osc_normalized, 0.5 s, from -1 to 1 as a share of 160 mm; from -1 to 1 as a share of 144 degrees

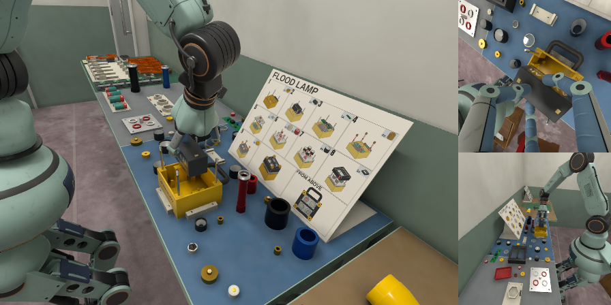R 319 -225 152, 1 42 -91, -1 -91 -42, 32, tips 0 -15 139, 28 6 145, -28 6 145. Base. Camera 123 -700 459, 46 71 -53, 85 -52 5

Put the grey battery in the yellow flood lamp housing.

[-0.007, 0.040, -0.035, 0.000, 0.000, 0.000, 0.76, 0.000, 0.007, -0.001, 0.000, 0.000, 0.000, 0.000, 0.001, -0.006, 0.000, 0.000, 0.000]
